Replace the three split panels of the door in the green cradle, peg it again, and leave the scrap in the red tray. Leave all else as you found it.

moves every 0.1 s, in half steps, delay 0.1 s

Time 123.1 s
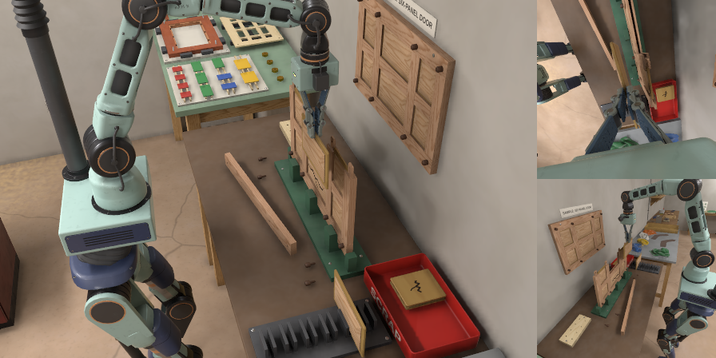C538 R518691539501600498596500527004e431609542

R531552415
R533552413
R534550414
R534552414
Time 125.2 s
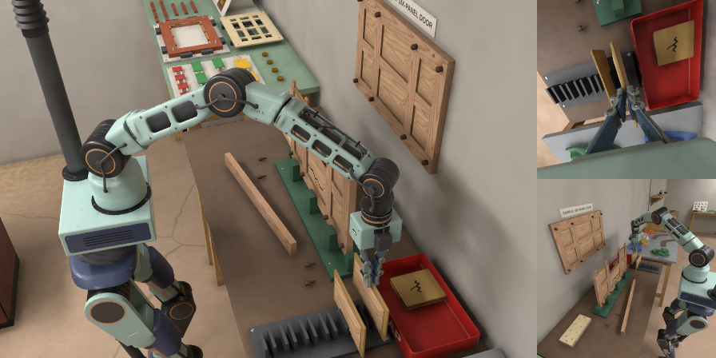C538 R545747474501600497596500527004e472647515

R497524503e507510511
R499538504e507514504
R500544500
R501538498500502500500
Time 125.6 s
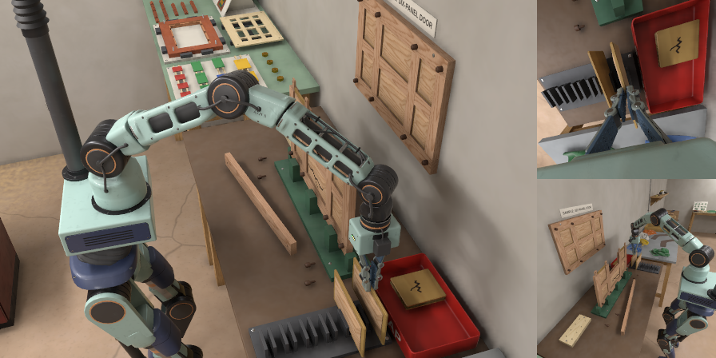C538 R545753474501600497596500528004e473649516

R500526500500502500518
R500512500
hold
hold
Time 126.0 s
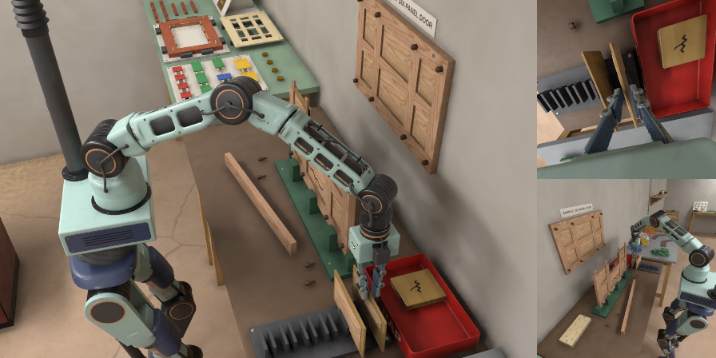C538 R545758474501600497596500527023e475652515

R499500502
hold
hold
hold
R500482500
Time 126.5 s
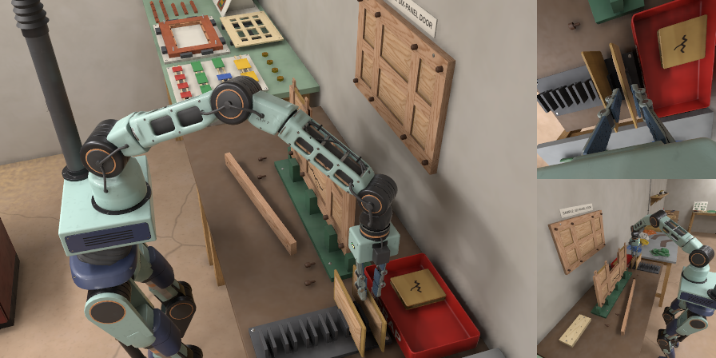C538 R545758474501600497596500527024e475652515

R497460503500500500514
R489434517
R479418535
R468418554
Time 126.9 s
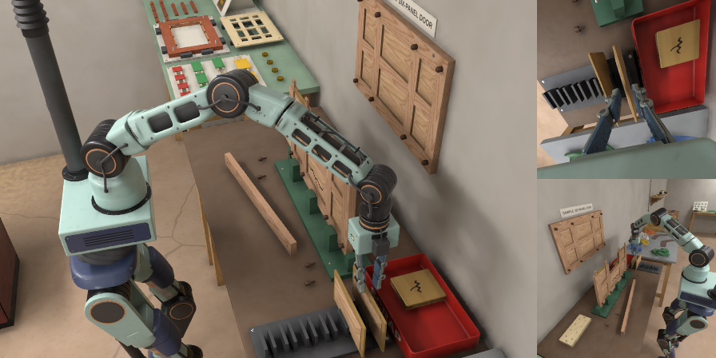C538 R544750476501600497596500527029e472647517

R460426571
R455438577
R453446583e447438555
R452452587
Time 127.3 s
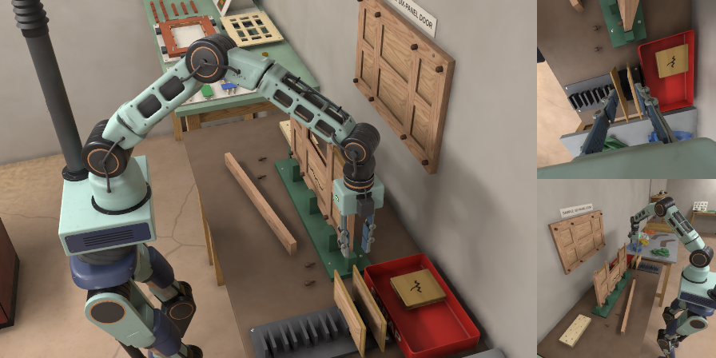C538 R536734490502600497596499527038e461630526

R452454590
R453458588
R453462591
R454462597
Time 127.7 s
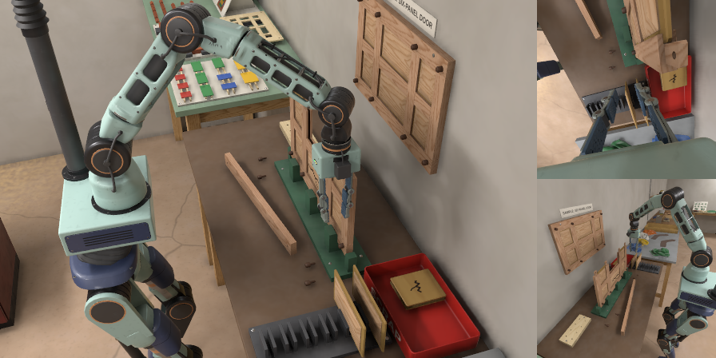C538 R526724509502600497596499527038e449619536

R457464597
R464466597
R469468601
R475472603
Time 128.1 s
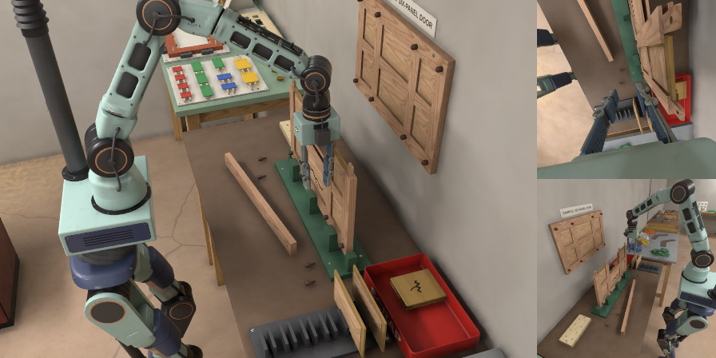C538 R517716530501600497596499527038e436611542

R480478606e479498532
R495488610
R508500610
R523516604
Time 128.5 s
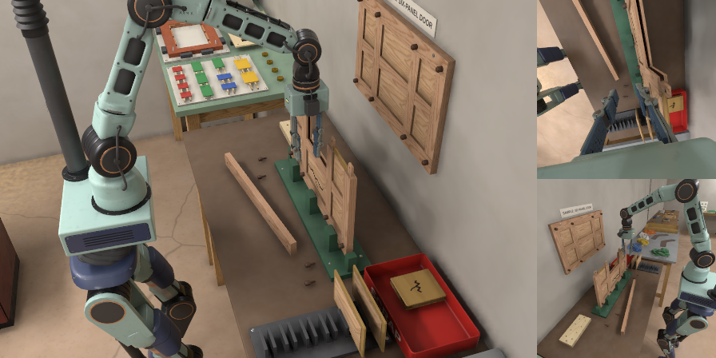C538 R513711553501600497596500527038e431610548

R532532599
R538554586
R537572569
R527576540
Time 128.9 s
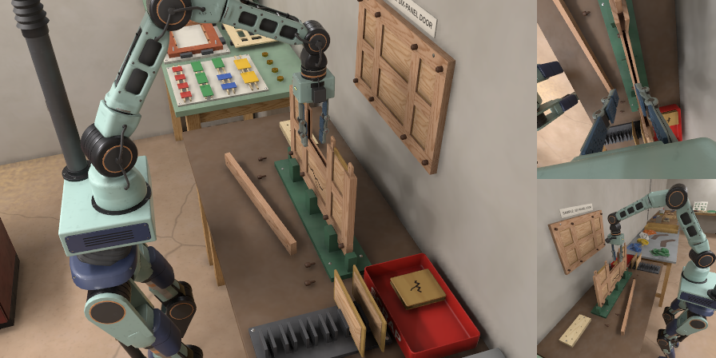C538 R520718575500600497596501527038e439618558

R514572517
R506558502
R501540498
R498520499
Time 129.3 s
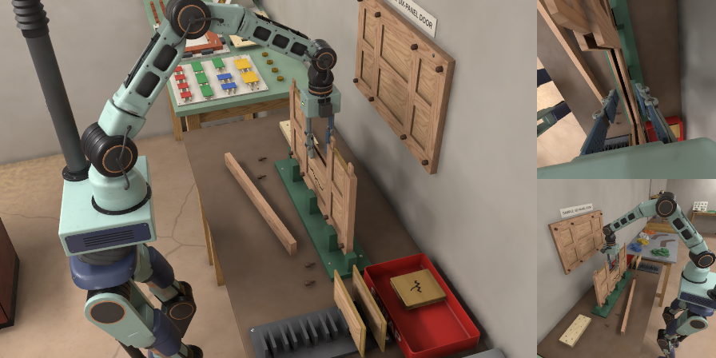C538 R524733580500600497596501527038e447625563

hold
hold
R500498500500500500462
hold
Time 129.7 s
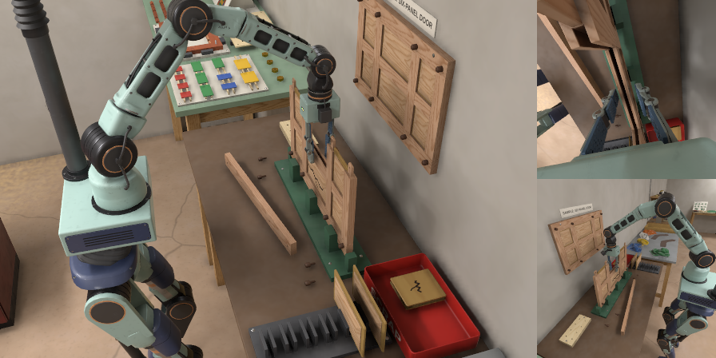C538 R524736580501600497596500527038e447625563

R500500500
hold
hold
hold
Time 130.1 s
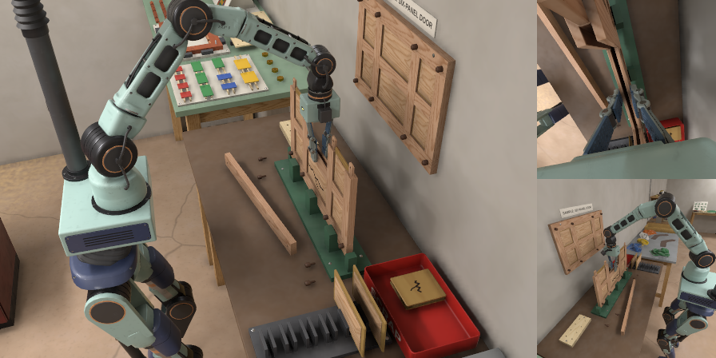C538 R524735580501600497596500527018e447625563

hold
hold
R500482500e493496505
R500458500
R502428501
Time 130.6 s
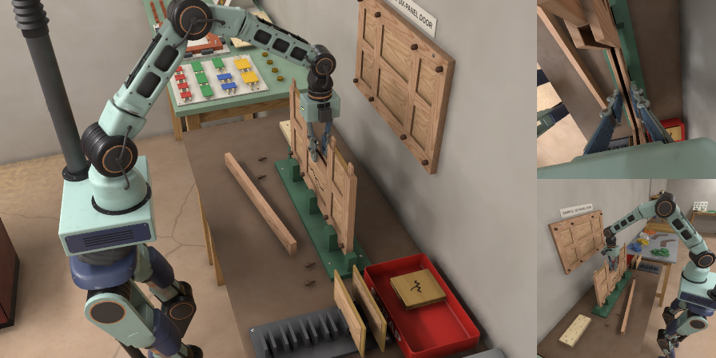C538 R524734580500600497596500527018e447625564

R500404500
R500392500
R500392500
R499392502
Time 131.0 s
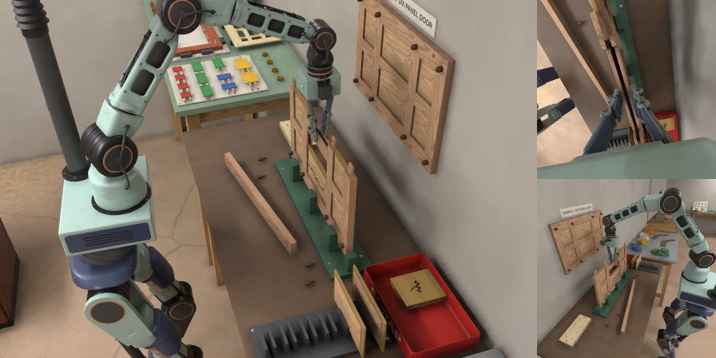C538 R524715580501600497596500527018e442620560

R493398505
R477422515
R460446529
R439484543499498502500
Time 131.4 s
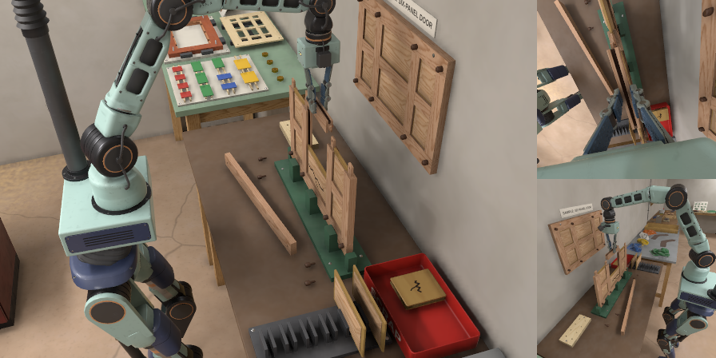C538 R522694581501600497596500527018e437616558

R427520548e452478507
R432556542500498500500e458484510
R441582534502496501500
R454596524
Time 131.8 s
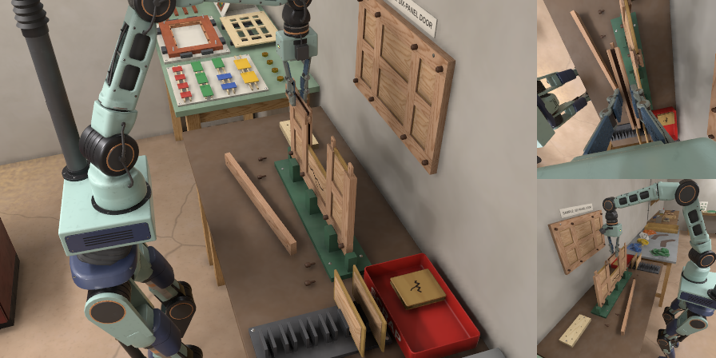C538 R508697591501600497596500528018e428612559

R465600518500496500500
R471602513
R475606511500496500500
R478606511
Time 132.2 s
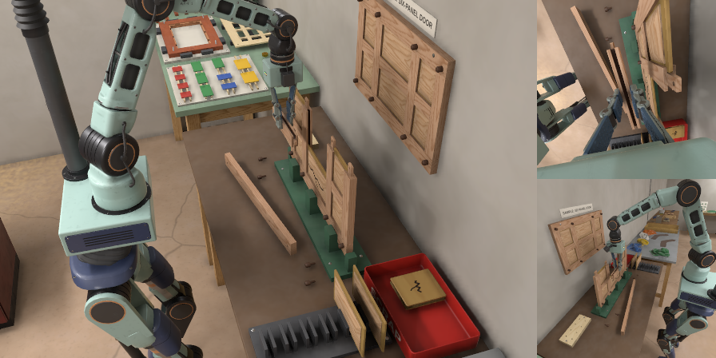C538 R499719596501600497595500531018e427613562

R481608508500496500500
R485606506e525530536
R486608504501496498500
R486606504
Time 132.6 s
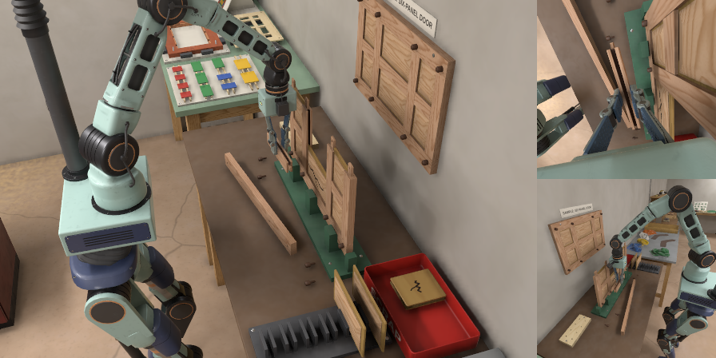C538 R495743598500600497594501533018e433619569

R487606503500498500500
R490604502
R493598502
R496576502
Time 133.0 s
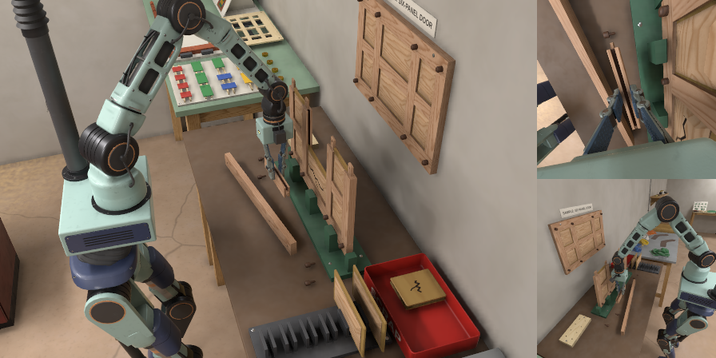C538 R493767599500600497594501535018e442629576

R497552500
R500522500
R500506500
hold
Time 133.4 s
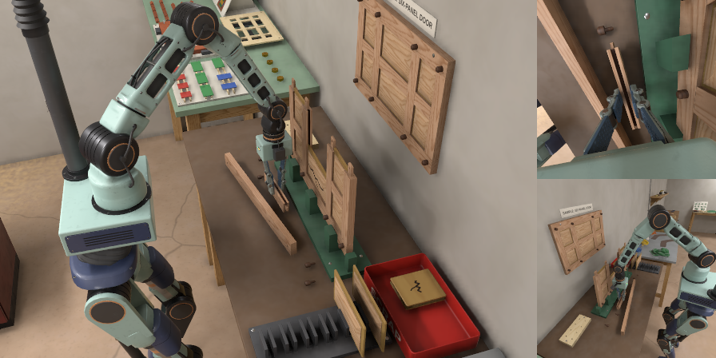C538 R492779599500600497594501535018e447636580

hold
R497506500501498498500
R497512500
R496514499e497508513
R498512499498500499520e494506513
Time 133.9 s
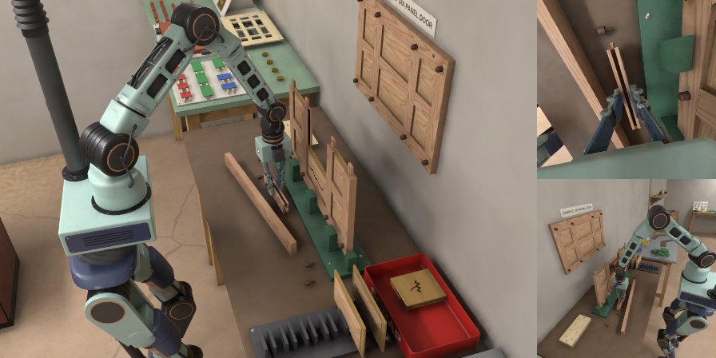C538 R491780599501600498593500536018e448637580

hold
hold
hold
hold
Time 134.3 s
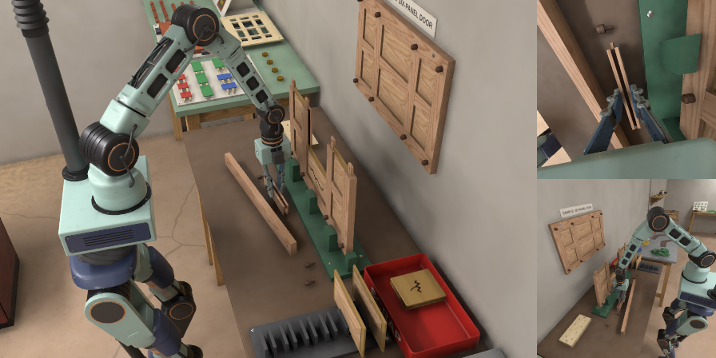C538 R491782599502600497593499536018e447638581

hold
hold
hold
hold
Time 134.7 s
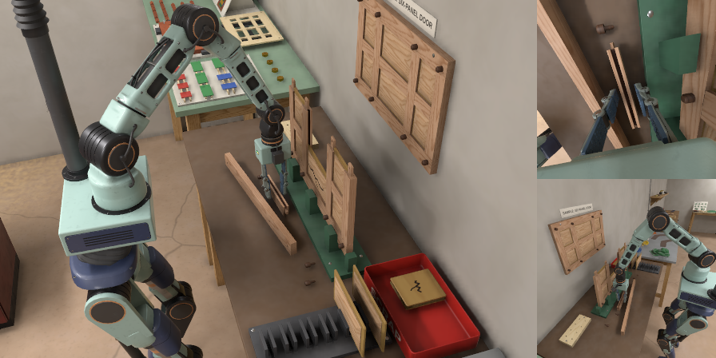C538 R491782599502600497593499536038e447638581

hold
R500482500
R500462500500500500486
R501434498
R507412495
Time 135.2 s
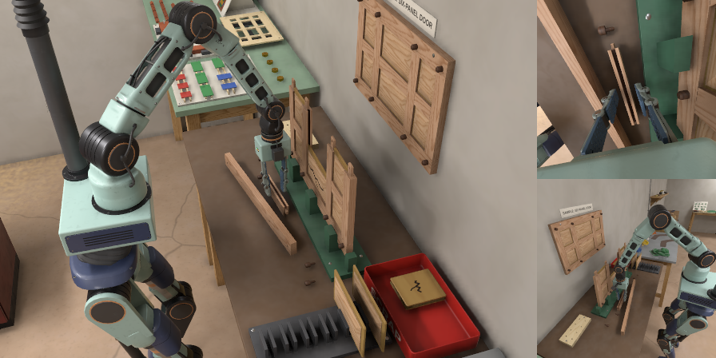C538 R491778599502600497593499536038e445635580

R514398493500502500500
R519396490500504500500
R524398486500504503500
R530400483500504503500e474466468
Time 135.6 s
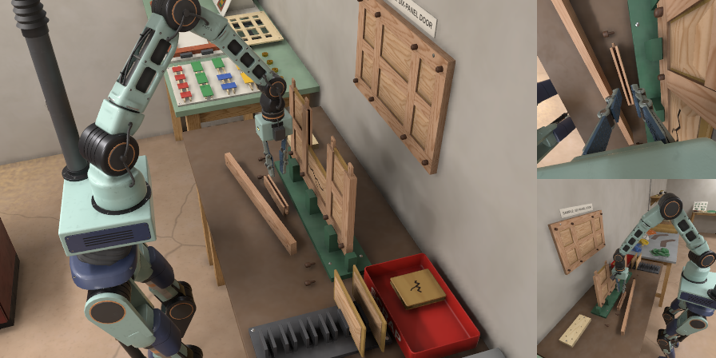C538 R494757597503600497594499534024e438623573

R536404481499504502500
R543408479499506502500
R554416469
R565428462502504501500
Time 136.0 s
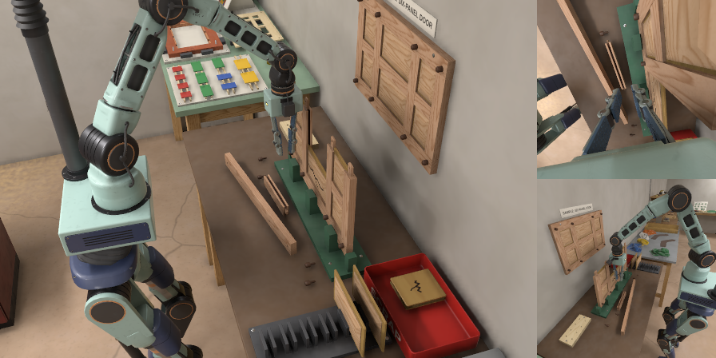C538 R501736593501600497595500531024e433617566

R576452459500504500500
R578482458500504500500
R566520467
R551546472
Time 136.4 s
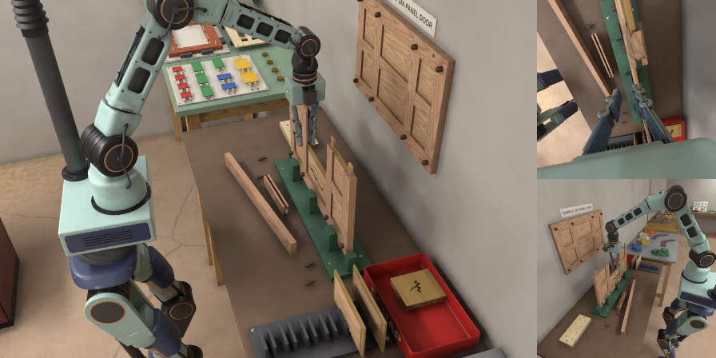C538 R516725584501600498596500528024e439619562

R527556486
R509556495
R500548500
R500536500
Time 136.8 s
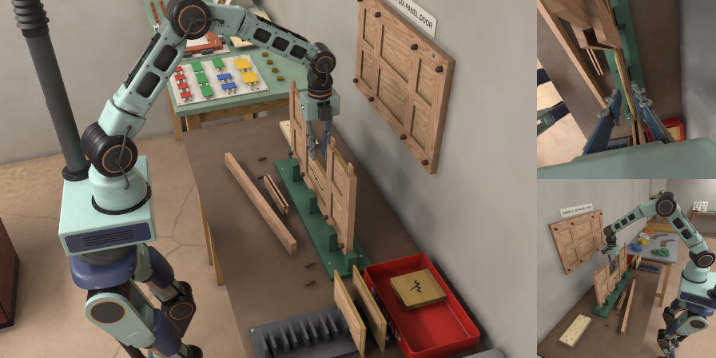C538 R523735580500600498596500528024e447625563

R500518500
hold
hold
R500500500500500500476
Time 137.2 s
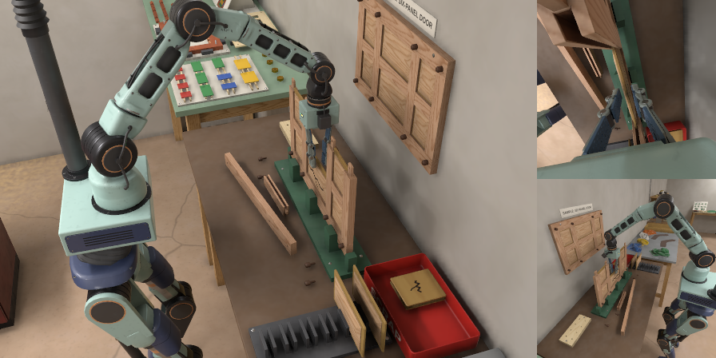C538 R523740580501600498596500528024e449626563

hold
hold
hold
hold
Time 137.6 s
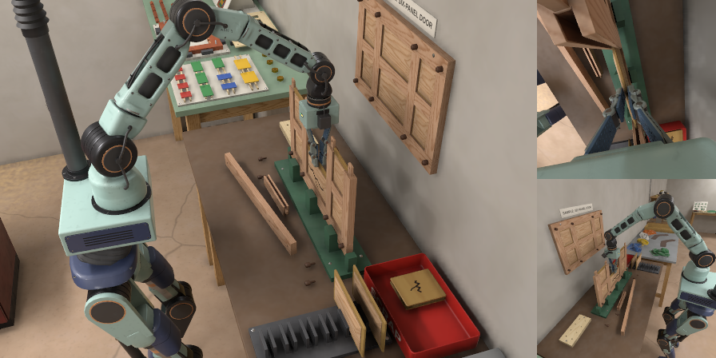C538 R523740580501600498596500528005e449626563

hold
hold
hold
R500482500e492496504
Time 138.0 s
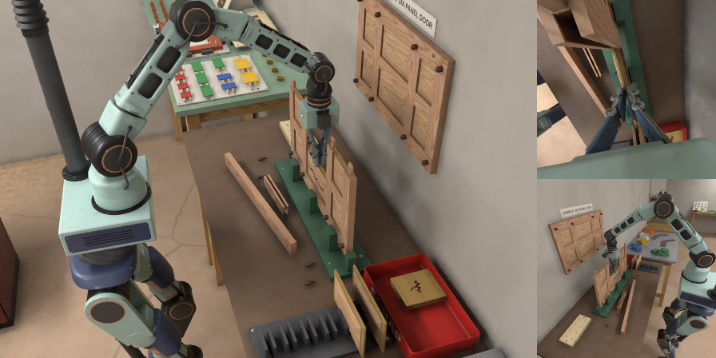C538 R523740580501600498596500528004e449626563

R500458500
R500426500
R500406500
R500392500
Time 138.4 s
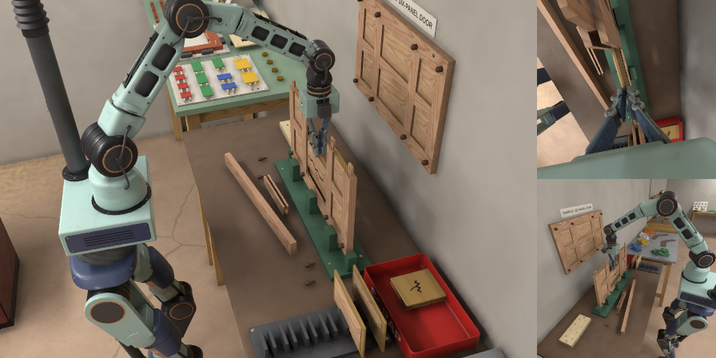C538 R523729580501600498596500528004e446624562

R500388500
R500390500
R500390500
R500392500e488490495
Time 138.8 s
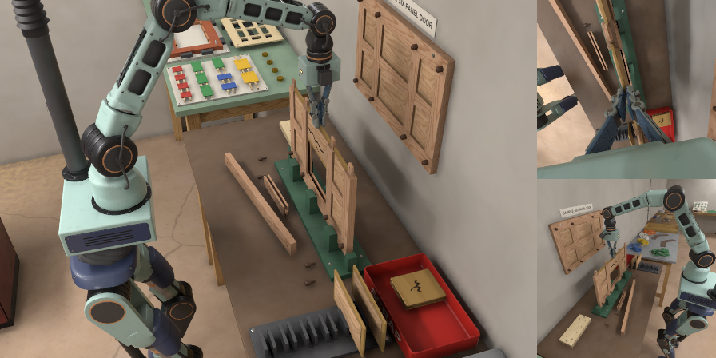C538 R523705580501600498596500528004e440618558

R500390500
R500398500
R506404499
R519424502
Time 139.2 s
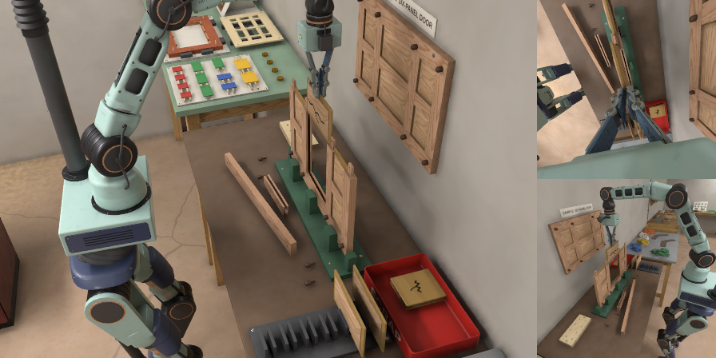C538 R523682580501600498596500528004e438616557

R536454504
R560494490501500498500
R578520474501500496500
R578540453504500493500
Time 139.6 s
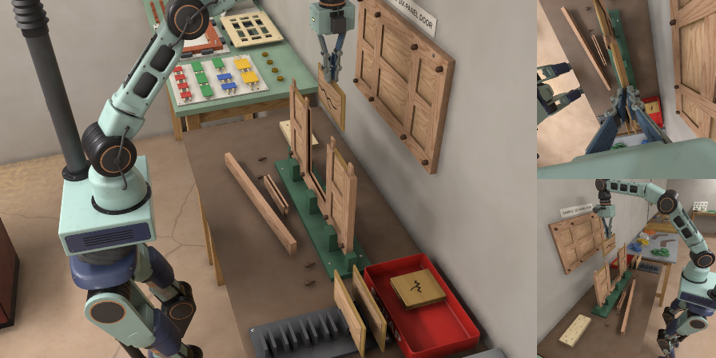C538 R533674578502600498596499527004e447622557

R571550436503500490500
R562552424504500485500
R555552421504500485500
R549554416503500484500
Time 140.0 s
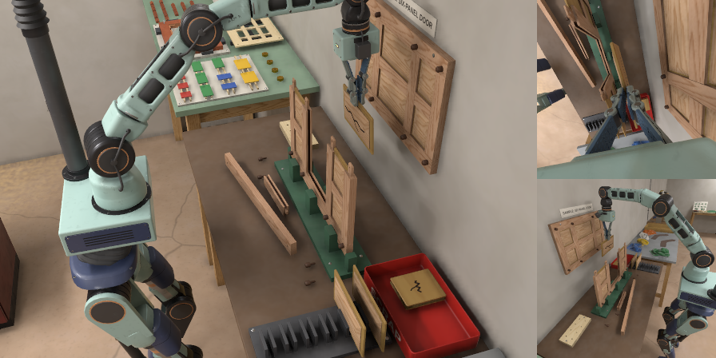C538 R547685564509600500596491528004e455627552

R544556415503500484500e495488475
R541556415504500483500
R541556412504502483500
R538556412504502483500
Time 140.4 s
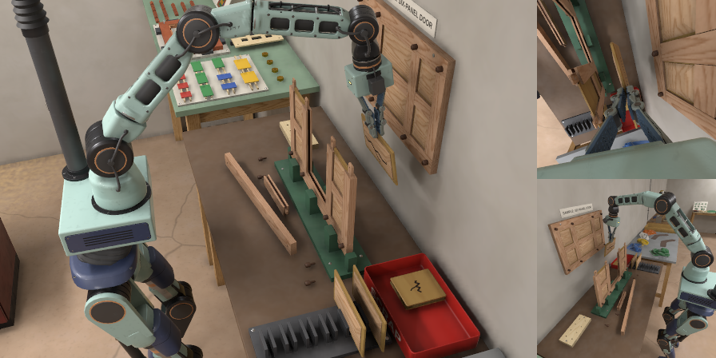C538 R557697546520598503594480527004e455625546

R534556414504500483500
R534556411504500483500
R534556411504500485500
R533560413504500485500
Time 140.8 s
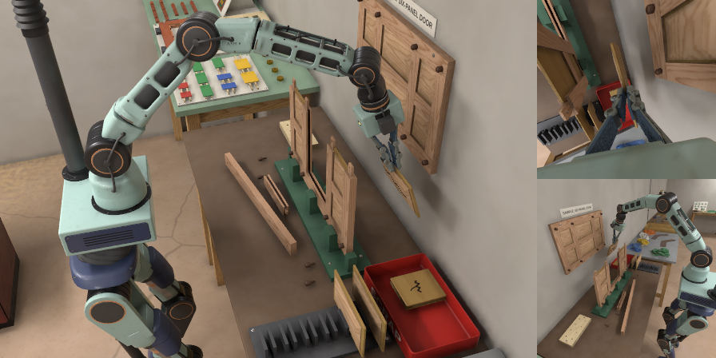C538 R564709527532595506591468526004e456626537

R533562416504500485500
R530562419504500485500e524526455
R530566419503500487500e525534453
R526572421502502488500
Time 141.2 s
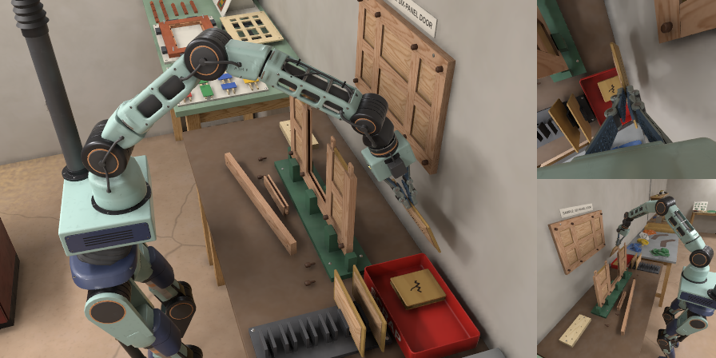C538 R571723508541591510587458525004e462631526

R525576425502502488500
R524580437
R518580450501500496500
R510570469
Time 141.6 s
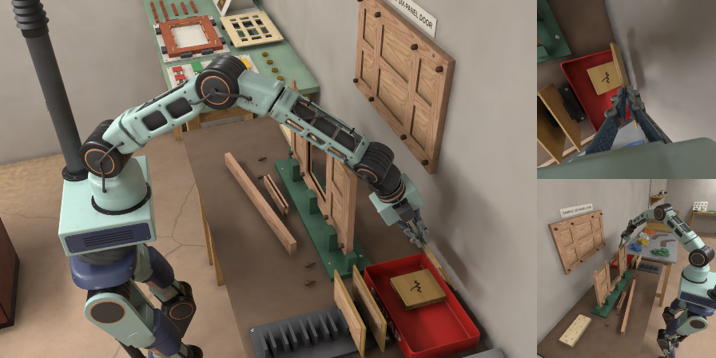C538 R577740493547588511585452524004e468641514

R504548485
R500522497
hold
R499498502
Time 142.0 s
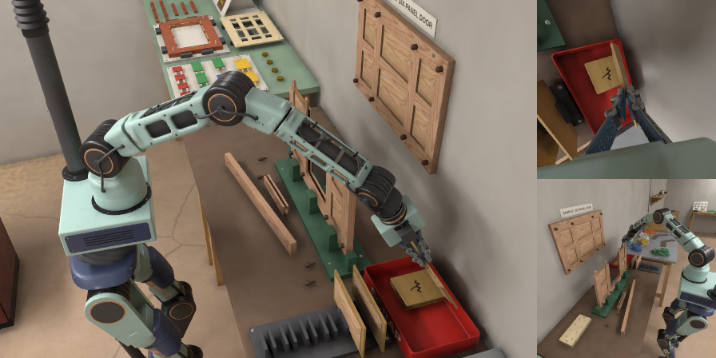C538 R578749490547587511584451524004e471648510

hold
R502502501
R507516504
R513532506
R516540506
